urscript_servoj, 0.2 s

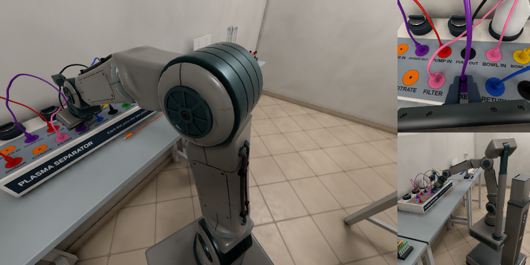R joints -2 6 27 107 8 24 -14, 554 277 110, 58 41 -70, 57 -82 -1, 12. Torso joints 285. Base. Camera -5 110 452, 64 -35 -69, -49 -87 0
servoj([-0.0274, 0.0963, 0.4707, 1.8604, 0.1460, 0.4161, -0.2388])
rq_move(227)
set_torso([0.285])
set_base([0.000, 0.000, 0.0000])

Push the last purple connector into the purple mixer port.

servoj([-0.0279, 0.1027, 0.4702, 1.8632, 0.1428, 0.4105, -0.2387])
rq_move(255)
set_base([0.000, 0.000, -0.0002])
